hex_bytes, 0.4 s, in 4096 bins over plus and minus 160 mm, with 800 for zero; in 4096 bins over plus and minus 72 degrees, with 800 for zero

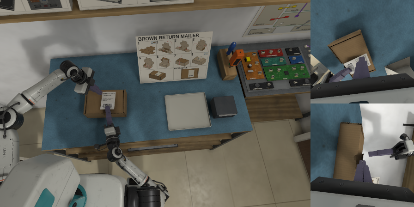R -253 1045 364, -24 12 96, 0 -99 13, 0. L -300 1014 449, 26 97 1, 20 -6 98, 0. Base. Camera 1141, 1 94 35, 100 -1 0

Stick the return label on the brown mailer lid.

7FD7CD80680E800802FFF6B7862A00800800800FE0800800800
